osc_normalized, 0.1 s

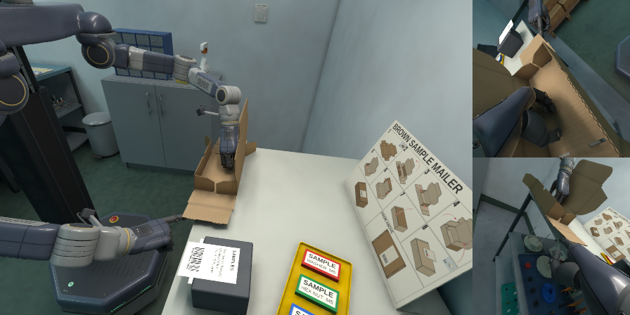R 429 -279 754, 17 19 -97, 66 70 25, 0, tips 31 83 87, 27 143 97, 5 40 64, -10 38 59, -21 38 54. L 571 54 821, 15 24 -96, -2 97 24, 34, tips 15 -21 125, 23 -68 123, 6 -72 125, -10 -40 66, -22 -39 60. Base. Camera 625 -649 1319, -3 83 -56, 99 8 6

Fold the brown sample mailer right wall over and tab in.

[0.032, 0.021, 0.088, 0.023, -0.018, 0.076, 1.00, 0.000, 0.000, 0.000, -0.003, 0.006, -0.005, 0.000, 0.000, 0.000, 0.000, 0.000, 0.000, 0.000, 0.000, 0.000, 0.000, 0.000, 0.000, 0.000, 0.000, 0.000, -0.11, 0.000, 0.000, 0.000, 0.000, 0.000, 0.000, 0.000, 0.000, 0.000, 0.000, 0.000, 0.000, 0.000, 0.000, 0.000, 0.000, 0.000, 0.000]
